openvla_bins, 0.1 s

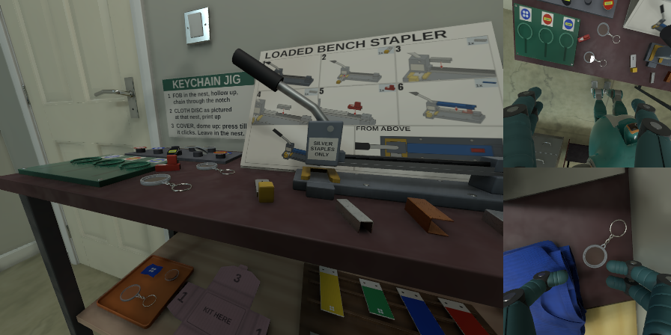R 559 -31 310, 1 96 29, 46 -26 85, 49, tips 0 -33 130, 12 33 131, -12 33 131. L -182 -222 166, 0 97 25, 99 4 -16, 126, tips 0 75 145, 12 -74 147, -12 -74 147. Base. Head 10 15. Camera 98, 0 -97 -25

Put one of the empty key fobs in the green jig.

129 128 130 130 156 137 100 128 128 128 128 128 128 128 128 128 128 128 128 128 128 128 255 128 128 128 128 128 128 128 128 128 128 128 128 128 128
